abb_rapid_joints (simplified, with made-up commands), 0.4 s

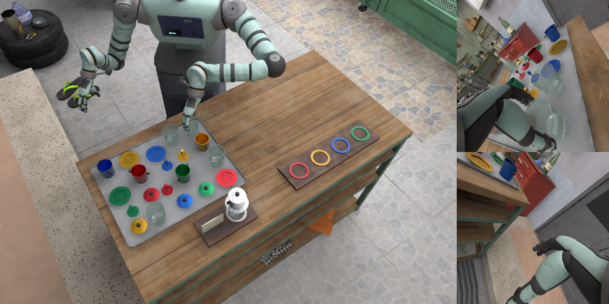R joints 14 22 21 137 65 -133 67, 425 -367 794, 0 0 -100, 94 -33 0, 81, tips 13 -10 103, 18 89 104, 3 90 105. L joints 84 57 -69 122 75 -93 104, 516 91 840, 0 0 -100, -98 20 0, 68, tips 13 1 104, 18 -79 105, 4 -81 105. Torso joints 146. Base. Camera 1421 345 1961, -57 -6 -82, -11 99 0
T_ROB_R: MoveAbsJ [14.4,22.1,21.4,137.0,64.8,-132.6,66.5], v10, fine, tool0;
T_ROB_R: g_MoveTo 80.6;
T_ROB_R: Set_thumb [12.6,-10.3,103.3];
T_ROB_R: Set_index [17.8,89.0,104.3];
T_ROB_R: Set_middle [3.4,89.6,105.3];
T_ROB_L: MoveAbsJ [84.3,56.8,-69.2,122.3,75.0,-92.7,104.1], v10, fine, tool0;
T_ROB_L: g_MoveTo 68.5;
T_ROB_L: Set_thumb [13.0,1.1,104.4];
T_ROB_L: Set_index [17.6,-79.2,105.5];
T_ROB_L: Set_middle [3.6,-80.8,105.2];
Set_torso [146.5];
Set_base [0.0,0.0,0.0];

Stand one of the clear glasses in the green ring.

T_ROB_R: MoveAbsJ [14.4,22.1,21.3,136.9,64.7,-132.5,66.4], v10, fine, tool0;
T_ROB_L: MoveAbsJ [82.4,56.1,-69.8,121.8,72.0,-91.7,104.0], v40, fine, tool0;
T_ROB_L: g_MoveTo 58.7;
T_ROB_L: Set_thumb [12.9,-1.2,104.3];
T_ROB_L: Set_index [17.6,-72.3,105.5];
T_ROB_L: Set_middle [3.6,-72.0,105.2];
Set_base [0.0,0.1,0.0];
